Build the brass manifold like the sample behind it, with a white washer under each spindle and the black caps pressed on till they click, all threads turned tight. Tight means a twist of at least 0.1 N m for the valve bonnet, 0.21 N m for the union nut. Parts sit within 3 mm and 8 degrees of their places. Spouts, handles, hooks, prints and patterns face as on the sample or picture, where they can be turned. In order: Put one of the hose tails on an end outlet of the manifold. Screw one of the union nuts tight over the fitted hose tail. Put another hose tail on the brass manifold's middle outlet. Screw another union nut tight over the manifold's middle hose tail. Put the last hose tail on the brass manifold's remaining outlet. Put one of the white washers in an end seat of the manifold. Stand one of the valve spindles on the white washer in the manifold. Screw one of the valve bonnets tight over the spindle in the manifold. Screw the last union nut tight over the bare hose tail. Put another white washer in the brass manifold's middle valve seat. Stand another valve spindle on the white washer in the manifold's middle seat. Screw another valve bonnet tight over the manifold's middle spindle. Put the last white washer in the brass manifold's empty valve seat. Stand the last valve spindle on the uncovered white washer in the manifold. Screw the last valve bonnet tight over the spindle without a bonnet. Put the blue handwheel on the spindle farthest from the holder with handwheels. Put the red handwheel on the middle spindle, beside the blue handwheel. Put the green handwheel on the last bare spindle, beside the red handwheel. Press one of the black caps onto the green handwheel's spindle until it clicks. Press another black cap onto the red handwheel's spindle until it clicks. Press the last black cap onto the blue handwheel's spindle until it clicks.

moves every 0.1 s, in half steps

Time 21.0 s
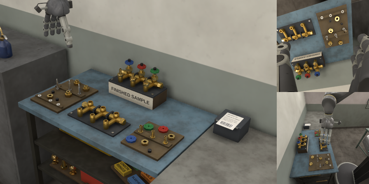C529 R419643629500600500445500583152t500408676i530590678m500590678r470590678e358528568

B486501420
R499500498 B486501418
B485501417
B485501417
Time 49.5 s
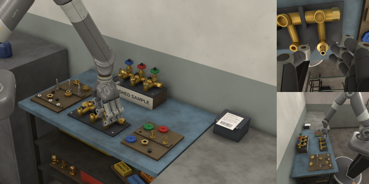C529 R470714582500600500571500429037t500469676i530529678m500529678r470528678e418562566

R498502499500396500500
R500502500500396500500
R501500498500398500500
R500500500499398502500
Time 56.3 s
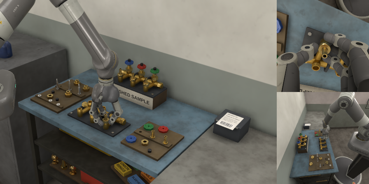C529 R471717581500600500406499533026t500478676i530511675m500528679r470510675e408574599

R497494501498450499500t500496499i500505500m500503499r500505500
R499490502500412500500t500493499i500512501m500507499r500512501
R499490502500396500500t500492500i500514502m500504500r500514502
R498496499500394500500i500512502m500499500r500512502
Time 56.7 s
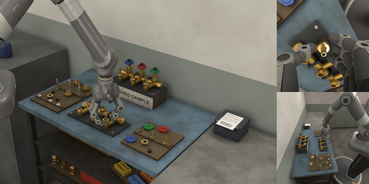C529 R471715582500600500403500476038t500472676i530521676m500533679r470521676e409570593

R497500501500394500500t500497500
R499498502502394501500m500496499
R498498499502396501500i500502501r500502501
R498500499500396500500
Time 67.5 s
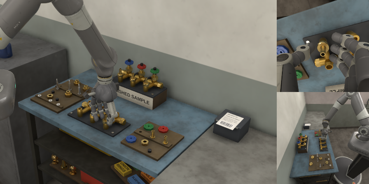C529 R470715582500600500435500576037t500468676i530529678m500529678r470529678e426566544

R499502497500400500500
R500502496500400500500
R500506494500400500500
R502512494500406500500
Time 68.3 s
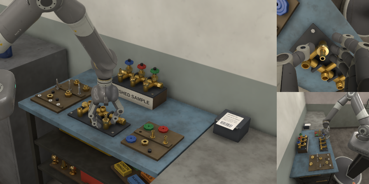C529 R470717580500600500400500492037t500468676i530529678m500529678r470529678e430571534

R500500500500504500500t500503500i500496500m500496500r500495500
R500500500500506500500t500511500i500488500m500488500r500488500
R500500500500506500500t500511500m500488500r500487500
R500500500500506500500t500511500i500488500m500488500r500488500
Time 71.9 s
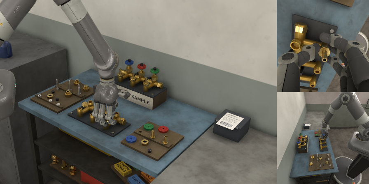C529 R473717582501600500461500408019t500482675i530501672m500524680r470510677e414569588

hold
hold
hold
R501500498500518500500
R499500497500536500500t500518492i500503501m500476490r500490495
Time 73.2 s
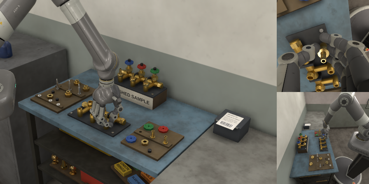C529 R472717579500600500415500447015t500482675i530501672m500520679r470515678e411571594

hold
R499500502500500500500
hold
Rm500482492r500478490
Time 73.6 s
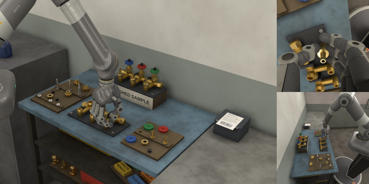C529 R472717579500600499415500447014t500482675i530501672m500519678r470515678e411572595

hold
R500500500
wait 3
R499500502t500522490m500483493r500479491
R498500506500504500500t500511496m500492497r500490496
R498498512502506501500t500499500m500501500r500500501
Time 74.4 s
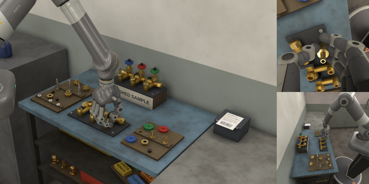C529 R472717579500600499415500448014t500481675i530501672m500519678r470516678e411572595

Rt500498500i500502500m500501500r500501500
R497500509t500497499i500503500m500501499r500502499
Rt500497500i500505501m500501499r500503499
Rt500492500i500517503m500505499r500509500
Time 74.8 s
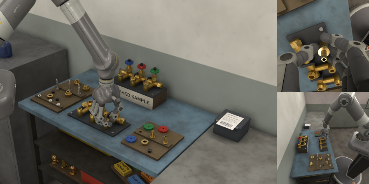C529 R472717580500600500414500449024t500478675i530504672m500525679r470518678e411572595

R499500502t500486500i500522504m500509499r500512500
R500496500t500490500i500521504m500509499r500510500
R500478500t500495500i500514502m500504499
R505458498499496502500i500508501m500499500
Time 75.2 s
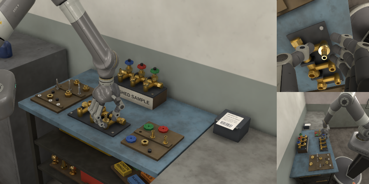C529 R472715581500600500414500449043t500467675i530527677m500533678r470530678e409570595

R527440491497486503500i500504501
R554434482496476505500
R578452474495470507500
R595474467495468507500
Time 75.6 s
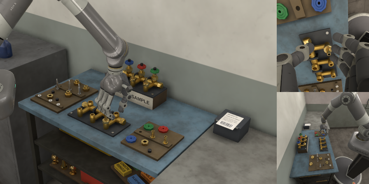C529 R480703578498600498421497438041t500467675i530531678m500531678r470531678e411569591

R602496466495468507500
R602508466494468504500
R597516468494468504500
R592522470495470502500
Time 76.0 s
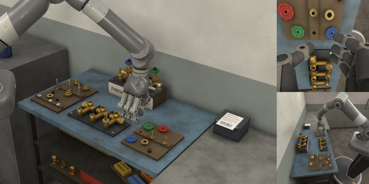C529 R502703570494599492439490421041t500467675i530531678m500531678r470531678e427582588

R580528474496472500500
R563530479496476500500
R544526486496480500500
R526524493498484499500
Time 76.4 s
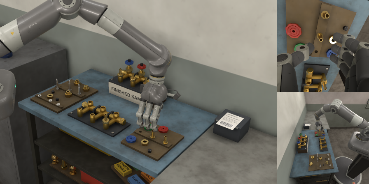C529 R519709564493599487457485411041t500467675i530531678m500531678r470531678e438594584

R511514498498492499500
hold
R500500500501500498500
hold
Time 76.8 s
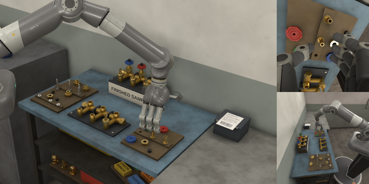C529 R521711564494599486462484409041t500467675i530531678m500531678r470531678e439596584

hold
R497512501t500503500i500496500m500496500r500496500
R497524501t500511500i500488500m500488500r500488500
R499528502
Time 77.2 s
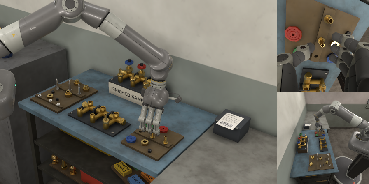C529 R521714564494599486462484409034t500470675i530527678m500527678r470527678e440597584

R500526500t500511500i500488500m500488500r500488500
R500520500t500511500i500495500m500495500r500495500
R500514500t500504500i500495500m500495500r500495500
Rt500504500i500496500m500495500r500496500
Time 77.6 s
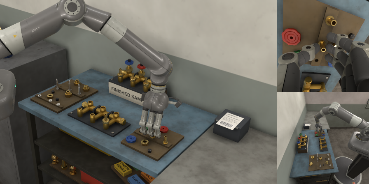C529 R521718564494599486462484409013t500481676i530517678m500517678r470517678e441600584

Rt500501500i500499500m500499500r500499500
Rt500504499i500499499m500498499r500499499
Rt500507497i500498498m500497498r500498498
Rt500507497m500496498
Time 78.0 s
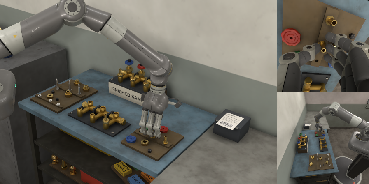C529 R521719564494599486462484409010t500483675i530514677m500516678r470514677e441600584

Rt500507497i500497499m500494498r500497499
Rt500505498
hold
R500496500
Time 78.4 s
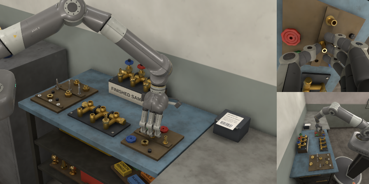C529 R521719564494599486462484409009t500485674i530511676m500517678r470511676e441600584

R497480501500496500500
R492460504498488499500
R469446514498466499500m500493498
R439442526500444500500
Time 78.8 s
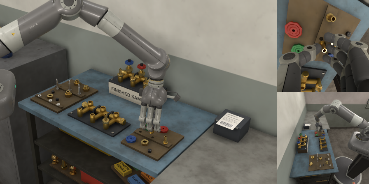C529 R518711565496599484474484405009t500485674i530511676m500517678r470511676e436592585

R418448536500434500500
R411460539500436500500
R408470540499438502500
R406476540497438501500
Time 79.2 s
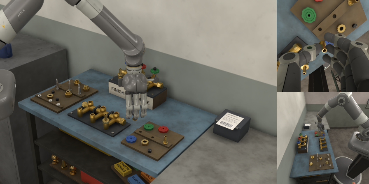C529 R499702574505599485523484404009t500485674i530511676m500517678r470511676e419571585

R404480541497440501500
R402484540499440502500
R404492541499440502500
R404498541499440502500
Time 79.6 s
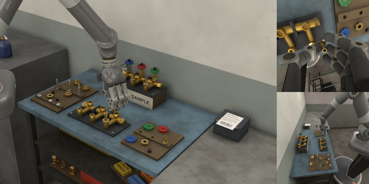C529 R477699583512599488565483426009t500485674i530511676m500517678r470511676e403558581

R406506542499438502500
R411514537499438502500
R427524530500444500500
R447532523500454500500
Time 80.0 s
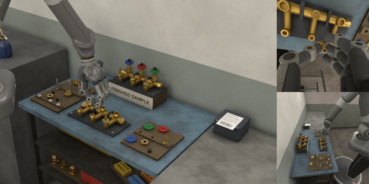C529 R460701591516598493589483459009t500485674i530511676m500517678r470511676e394552577

R467534513499466502500
R485532505501476503500
R495518502502488501500
hold
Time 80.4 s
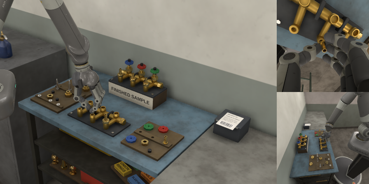C529 R453708594517599497597483482009t500485674i530511676m500517678r470511676e396554577

hold
hold
R500510500499502497500
R500518500496500492500t500504499m500492497
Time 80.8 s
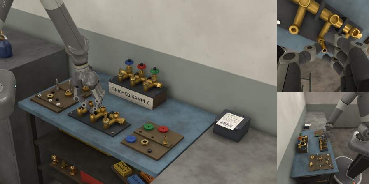C529 R453708594517598497597482482009t500485674i530511676m500517678r470511676e396554579

R499516502
R500512500
R501506498
hold
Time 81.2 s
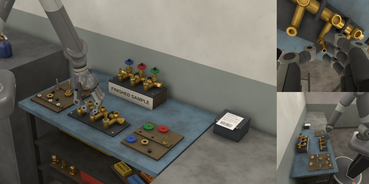C529 R453712594520598496596479482009t500484675i530511676m500516678r470511676e397556582

hold
Rt500505498
Rt500504499m500494498
R500500500500502500500t500501499m500498499
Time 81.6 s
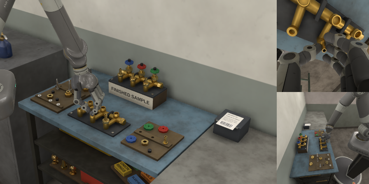C529 R453712594520598496596479482009t500484675i530511676m500516678r470511676e397556582

R500500500500504500500t500499500i500501500m500501500r500501500
Rt500498500i500503500m500502500r500503500
Rt500497500i500504500m500503500r500504500
Rt500495500i500505500m500504500r500505500
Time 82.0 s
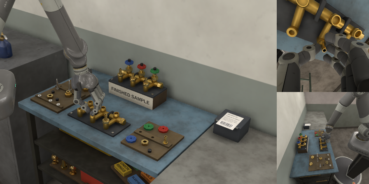C529 R453712594520598495596479480013t500482675i530513676m500519678r470513676e396556583

R500496500500502500500t500487500i500514501m500511499r500514501
R503480499500504500500t500481501i500521502m500517500r500521502
R509462493501508503500t500483501i500519502r500519502
R532452478502516505500
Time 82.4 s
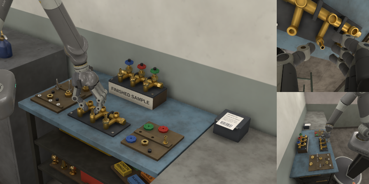C529 R454707593519598495595480477044t500467676i530532678m500533678r470532678e394554580

R557452461502526507500
R576464451502530507500
R584480446504530508500
R586494442504530508500
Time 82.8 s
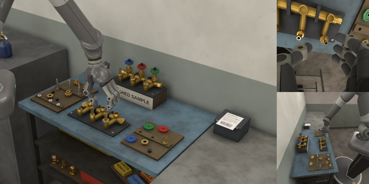C529 R469699583513599494589486457051t500462676i530536678m500536678r470536678e400554573

R586502440504530506500
R586506442502528505500
R586512442502528505500
R585520444505528504500
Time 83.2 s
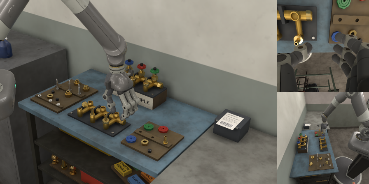C529 R488701570506600494578492437052t500462676i530536678m500536678r470536678e415561570

R583526443505528504500
R578532446506528502500
R571538452506526502500
R557542461506524502500
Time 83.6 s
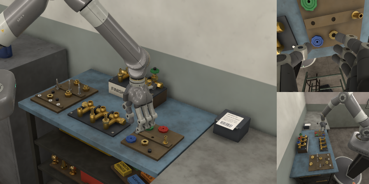C529 R504707560502600497564497424052t500461676i530536678m500536678r470536678e431574566

R541542470504520501500
R523538483503514499500
R511530493503510499500
R504516500
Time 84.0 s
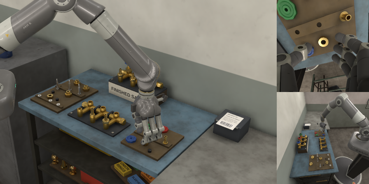C529 R512716554500600500553500415052t500461676i530536678m500536678r470536678e438582564

R501506498
hold
hold
R499510502t500505500i500495500m500495500r500495500
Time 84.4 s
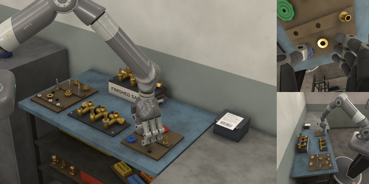C529 R512717554500600500552500415052t500461676i530536678m500536678r470536678e439583563

R499522502t500503500i500498500m500498500r500498500
R500524500t500506498i500497499m500497499r500497499
R500520500t500502500i500499500m500499500r500499500
R500516500t500504499i500497499m500497499r500497499
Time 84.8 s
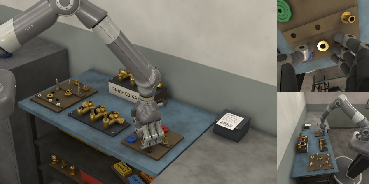C529 R512722554500600500552500415044t500466675i530533678m500533678r470533678e440585564

R500510500t500501500i500499500m500499500r500499500
R500504500t500504500i500498500m500498500r500498500
Rt500501500i500500501m500500501r500500501
Rt500499501
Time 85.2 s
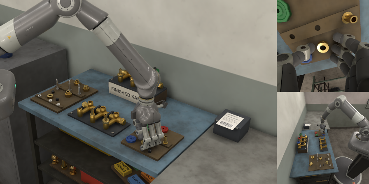C529 R512723554500600500552500415040t500468675i530531678m500532678r470531678e441586564

hold
Rt500503500i500496500m500496500r500496500
Rt500511500i500488500m500488500r500488500
R500500500t500503499i500498499m500498499r500498499
Rt500506498i500497499m500497499r500497499
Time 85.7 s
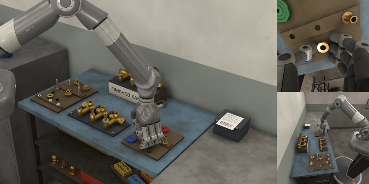C529 R512723554500600500552500415029t500473675i530525678m500526678r470525678e441586564

Rt500508498i500496499m500496499r500496499
hold
hold
Rm500494499
Rt500505499i500498500r500498500
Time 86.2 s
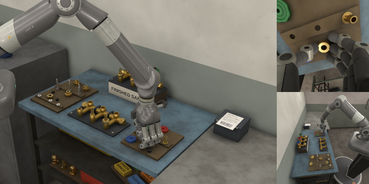C529 R512723554500600500552500415025t500478675i530521677m500526678r470521677e441586564

R499496502500498500500t500504499m500493498
R497480503500482500500i500499500r500499500
R492464504500462500500
R481454510500436500500t500503499
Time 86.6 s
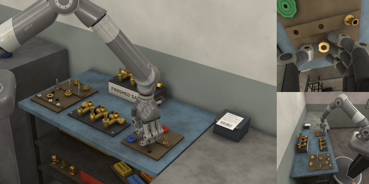C529 R511719555500600500564500423024t500478675i530519677m500525678r470520677e439583562

R471454519500416500500
R466458523500408500500
R460464528499408502500
R457470529499408502500
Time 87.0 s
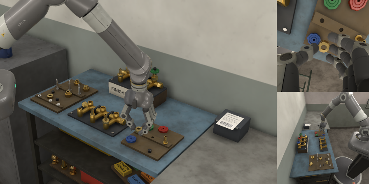C529 R504709560500600500598500481024t500478675i530519677m500525678r470520677e432572557

R457476531499408502500
R454478532500408500500
R451480533500408500500i500501500r500501500
R451482533499408502500
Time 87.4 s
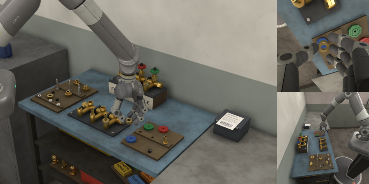C529 R495705566501600500590499543024t500478675i530519677m500525678r470520677e425565553

R451486533499408502500
R451488533499408502500t500502500m500494499
R450488532499408502500
R449490534499408502500
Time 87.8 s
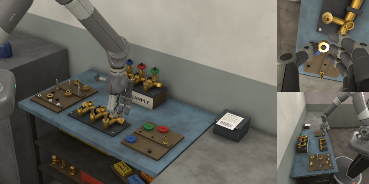C529 R482701575500600499530500595025t500477676i530520677m500525678r470520677e419560550

R451492535501408503500
R453494534501408503500
R452494531500408500500t500504498
R451496533500408500500
